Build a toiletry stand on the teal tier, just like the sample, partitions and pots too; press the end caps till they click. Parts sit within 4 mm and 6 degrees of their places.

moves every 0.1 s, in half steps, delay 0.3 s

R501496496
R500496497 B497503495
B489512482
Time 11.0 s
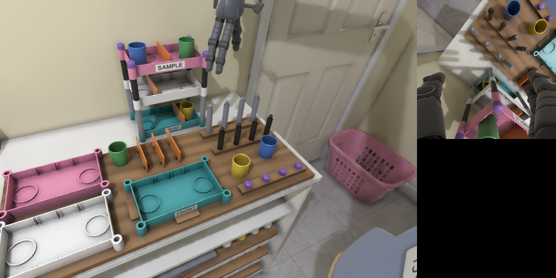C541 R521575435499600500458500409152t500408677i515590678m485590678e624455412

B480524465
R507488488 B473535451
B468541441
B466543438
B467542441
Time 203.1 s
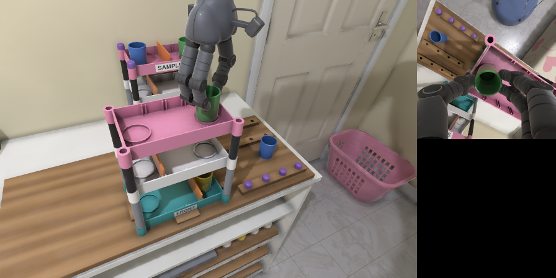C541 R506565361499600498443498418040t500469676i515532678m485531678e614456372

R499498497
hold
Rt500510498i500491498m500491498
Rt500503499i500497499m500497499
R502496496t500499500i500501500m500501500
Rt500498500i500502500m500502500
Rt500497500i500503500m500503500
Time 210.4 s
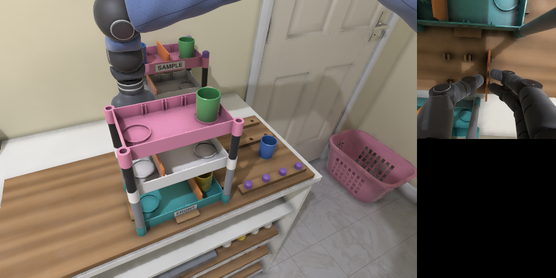C541 R461623385500600500409500457010t500483677i515516678m485516678e563498382

hold
Rt500504500i500496500m500496500
Rt500505500i500495500m500495500
Rt500505500m500495500
Rt500505500i500495500m500495500
R500492496t500501500i500499500m500499500
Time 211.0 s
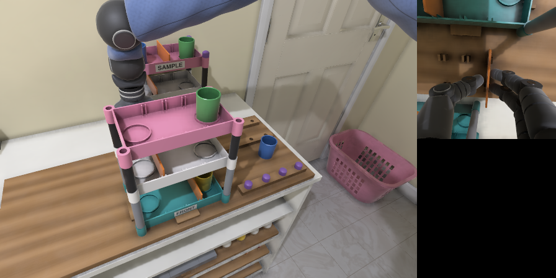C541 R461628385500600500409500457010t500483677i515516678m485516678e562500383

R500476496t500510495i500492496m500492496
R501456498t500521489i500484492m500484492
R501438498t500527484i500479489m500479489e502470490
R500426496e502460486
R500412496i500479490m500479490
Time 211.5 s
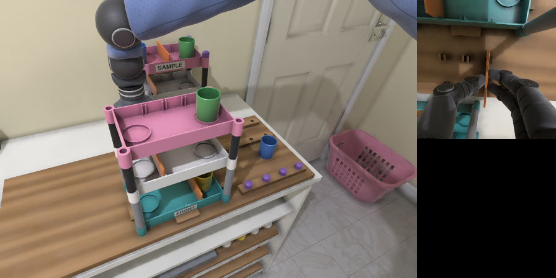C541 R461626385500600500409500457001t500488677i515511678m485511678e563499383

R499402497t500525486
R499396497
R500394496e502448475
R500396496e499446471
R499394497e498446469
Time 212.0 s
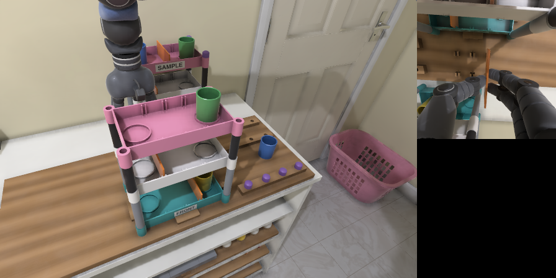C541 R461608385499600500410500457000t500490675i515510677m485510677e566487380

R499396497e494430456
R500398496501500498500e494430452
R503404493e498448462
R509416489e503460471
R518430477e513450469
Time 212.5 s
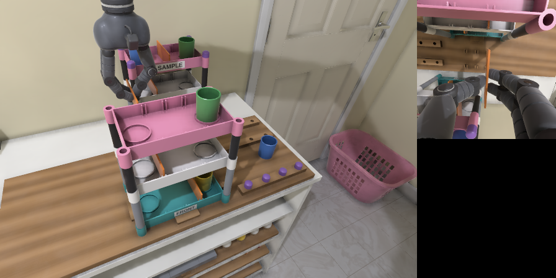C541 R461577385499600500410500457000t500490675i515510677m485510677e569470371

R530446463e527450472
R545462447e541466489
R556474437e553480502
R561480430e557486508
R563484426e558490511
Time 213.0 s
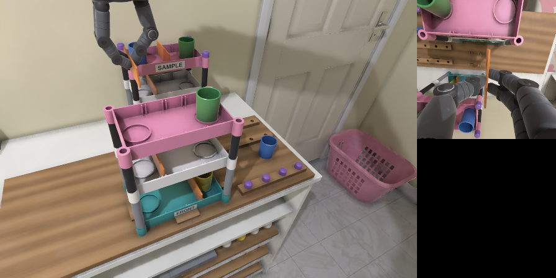C541 R465556380500600501410500457000t500490675i515510677m485510677e574454362

R559486429e555492509
R554490436e545494507
R544498447e536500508
R533508457
R522522472
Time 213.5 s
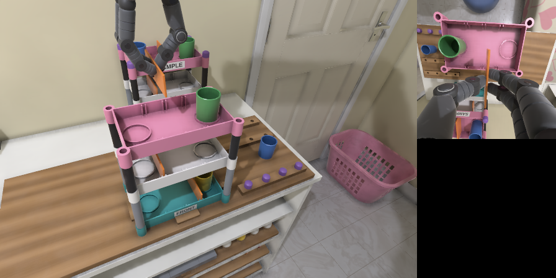C541 R481551362499600501410500457000t500490675i515510677m485510677e591448363

R511532485
R503536493
R499530497
R502516496
hold
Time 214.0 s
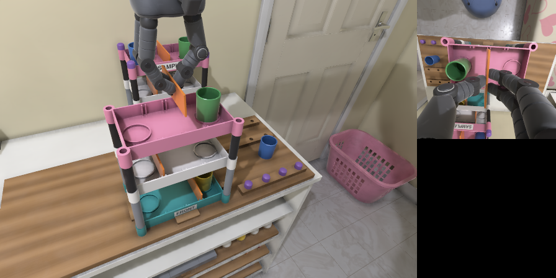C541 R489555353500600501410500457000t500490675i515510677m485510677e597450365

hold
R499496497
hold
R500498496498500506500
R500498494495498511500
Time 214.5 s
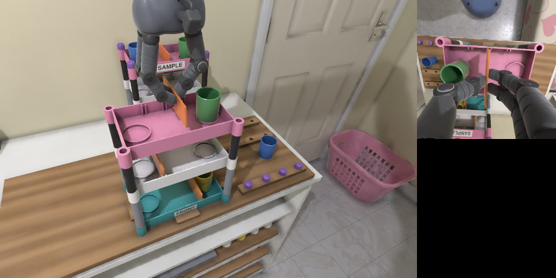C541 R489560353500600500410500457000t500490675i515510677m485510677e596452367

hold
R502496496
Re501498498
hold
hold
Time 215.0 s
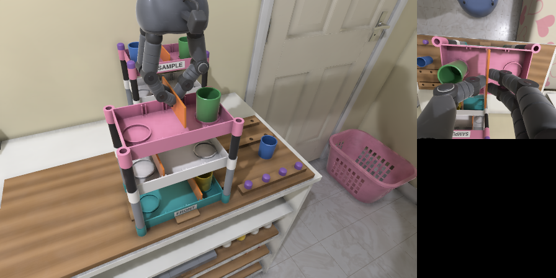C541 R489560353495600498410495457000t500490675i515510677m485510677e600455370

R499500497
R499504497
R497506497
hold
hold
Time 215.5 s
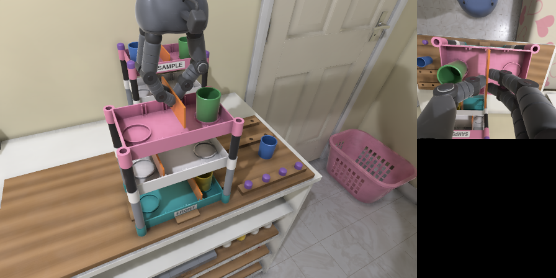C541 R489560352495600498410495457000t500490675i515510677m485510677e600454369

R502498496
hold
hold
hold
R501502498
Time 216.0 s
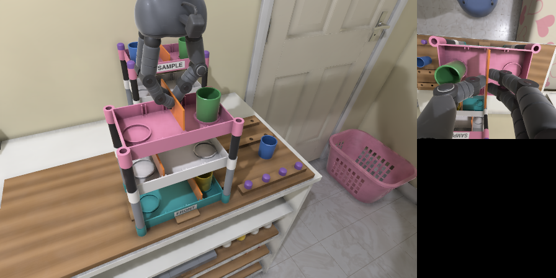C541 R489561352495600498410495457000t500490675i515510677m485510677e600455370

R504506500
R505508498
R503506497
R499498497
R499496497t500524487m500478489
hold
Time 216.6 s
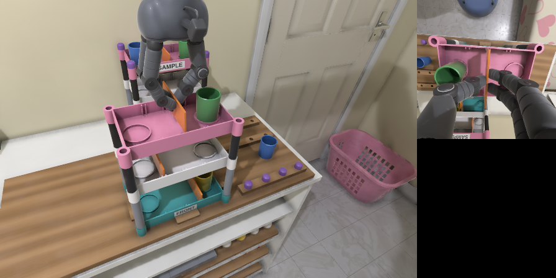C541 R489562353495600498410495457000t500490675i515510677m485510677e600456370

hold
hold
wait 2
R500494496
R497492497
hold
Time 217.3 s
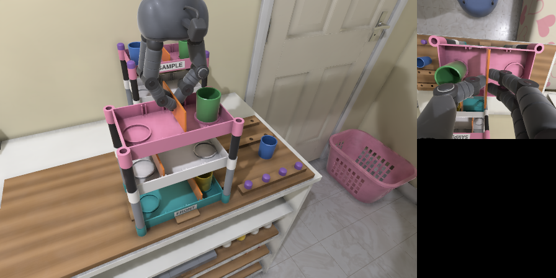C541 R489562353495600498410495457000t500490675i515510677m485510677e600456370

R500498496
R502502496
R501504498
R499506497
R500498496
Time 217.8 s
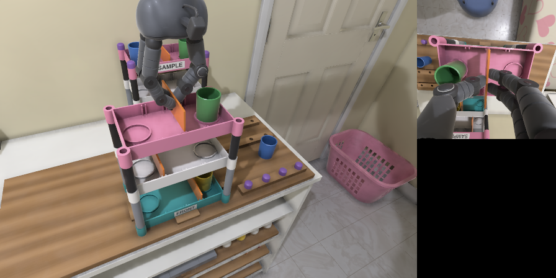C541 R489562352495600498410495457000t500490675i515510677m485510677e600455370

hold
R501498498
hold
hold
hold
hold
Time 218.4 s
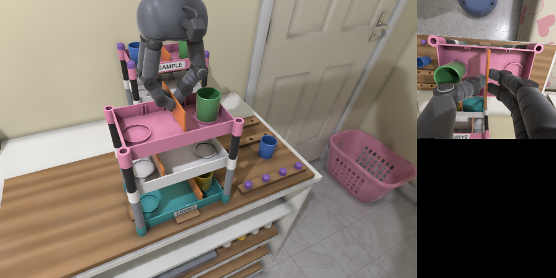C541 R489562353495600498410495457000t500490675i515510677m485510677e600456371

R500494496
R500492496499500502500
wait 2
R499500497
R499502497
R499506497
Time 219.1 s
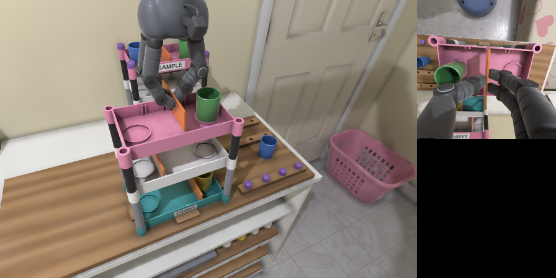C541 R489562353495600498410494457000t500490675i515510677m485510677e601456371

R500508496
R502508496
R502508496
R502508496
R499508497
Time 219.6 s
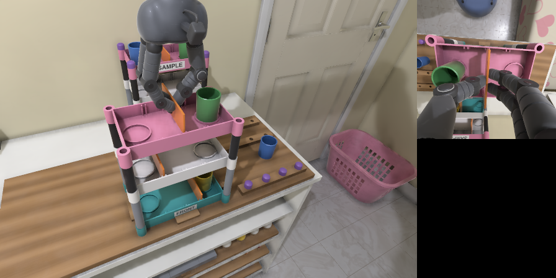C541 R489564353495600498410494457000t500490675i515510677m485510677e600457371

R499508497
R502510496
R502510496
R499508497
hold
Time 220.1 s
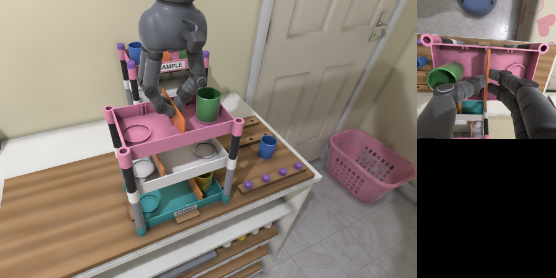C541 R489567353495600498410494457000t500490675i515510677m485510677e599459373

hold
hold
R502498496i500478489
hold
R502498496
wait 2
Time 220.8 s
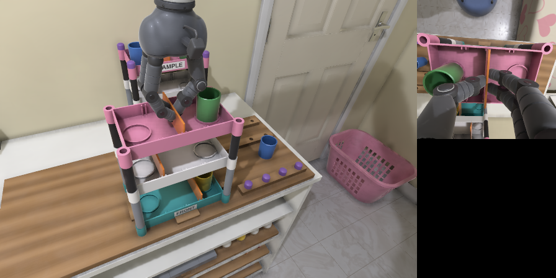C541 R489569353495600498410494457000t500490675i515510677m485510677e599460373

Rt500520490i500481491m500481491
Rt500509497i500492497m500492497
Rt500499500i500501500m500501500
Rt500498500i500502500m500502500
Rt500497500i500503500m500503500
Ri500503500m500503500
hold
Rt500498500
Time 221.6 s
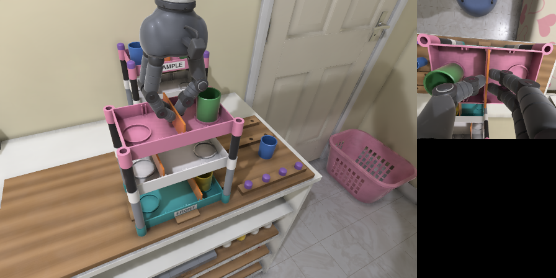C541 R489569352495600498410494457002t500488676i515512678m485512678e599460373

Rt500498500i500501500m500501500
Rt500497500i500501500m500501500
Rm500501500
Ri500501500
R500496496m500501500
R500486496
R500474496e505490493
R501468498e506486492
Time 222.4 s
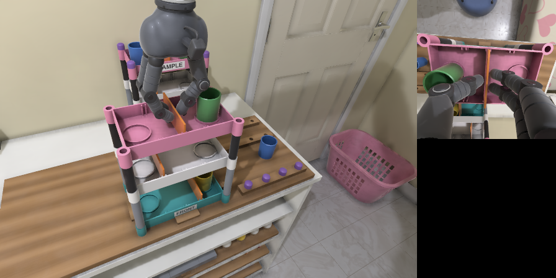C541 R489569352495600498410494457010t500483676i515516678m485515678e599460373

R501468498e505488493
R500478496e502496496
Re500502500
hold
hold
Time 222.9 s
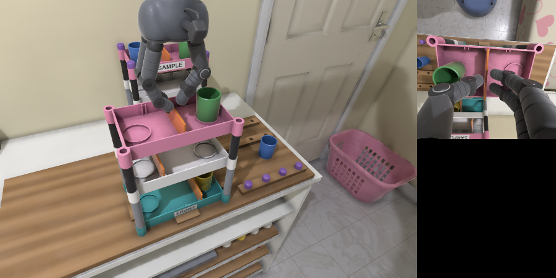C541 R489562352494600498410494457011t500483676i515516678m485516678e601457371

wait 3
R499496497
hold
hold
R503476499t500497500i500503500m500503500
R508456501t500488500i500512500m500511500
R521450506t500481500i500520500m500519500
R533456515t500479500i500521500m500521500e537486494
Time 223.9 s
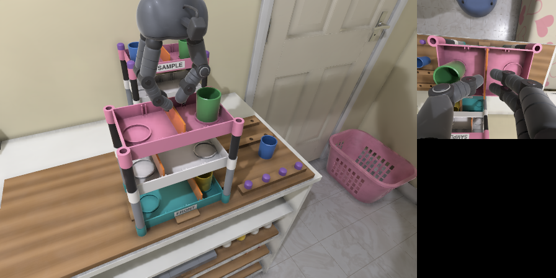C541 R489562352495600498410494457011t500483676i515516678m485516678e600456371

R543464526i500515500e546490497
R555474533e555500503
R569486541499500497500e565508509
R579496545e571514512
R584504547502500496500
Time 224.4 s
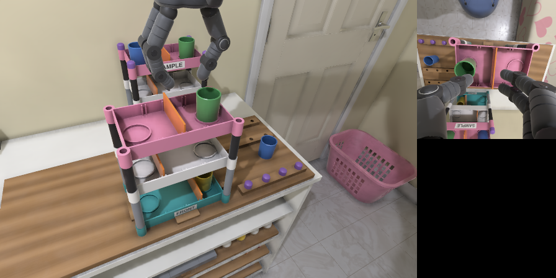C541 R496551357494600498410494456054t500461676i515538678m485537678e610452369

R586510548
R587516551e577530512
R587522551502500496500
R585526550
R584532549503502497500e568542513
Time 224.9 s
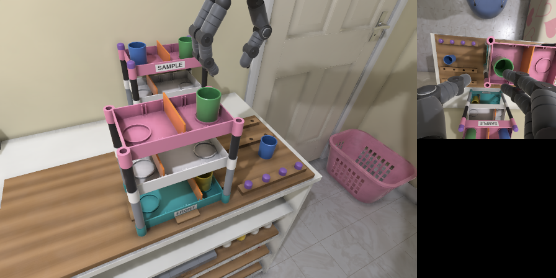C541 R517551370495600497410495456060t500458676i515540678m485540678e631457372

R579538545503502497500e563540511
R570542540502500496500e554542511
R561548536502500496500e545544512
R552552530503500497500
R543556522503500497500
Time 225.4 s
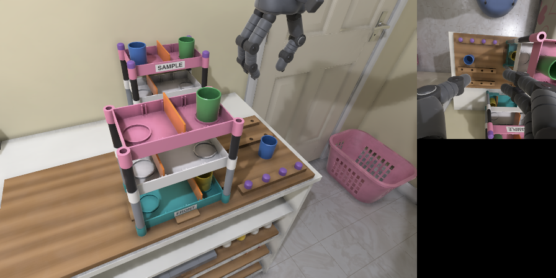C541 R541560385497600498410496457060t500458676i515540678m485540678e652467375

R536562517
R527566513e518540514
R519570508e510534513
R508576501503500499500
R503584497
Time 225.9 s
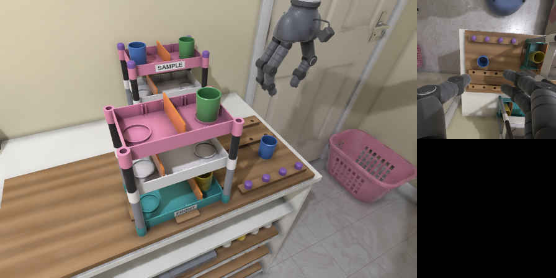C541 R555576393499600499410499457060t500458676i515540678m485540678e662479378

R501590498
R503588499500500500500e491538518
R502578496e491540518
R500562496e498556521
R502550496e506552518
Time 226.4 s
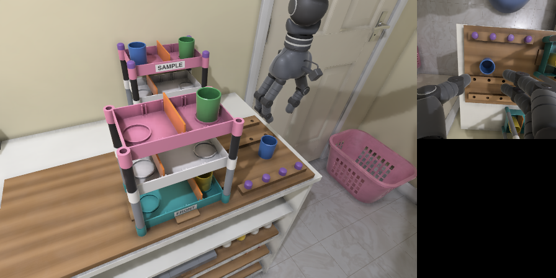C541 R557599395500600500410500457060t500458676i515540678m485540678e662489383

R502536496
R500516496
hold
hold
hold
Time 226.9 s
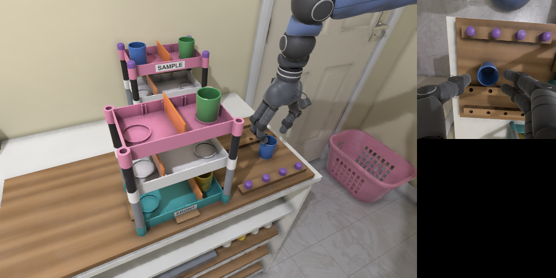C541 R558617395500600500410500457060t500458676i515540678m485540678e660499388

hold
hold
R500496500
hold
hold
hold
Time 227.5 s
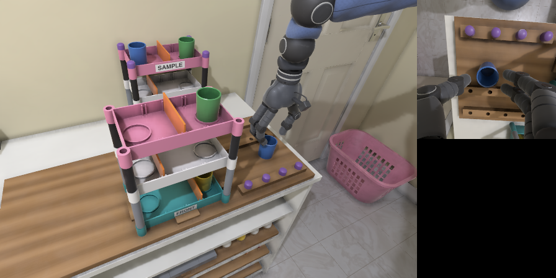C541 R558617395500600500410500457060t500458676i515540678m485540678e660499388

R499516497
R499534497e495534511
R501538498e499544513
R500530500e501534509
R501514498
hold
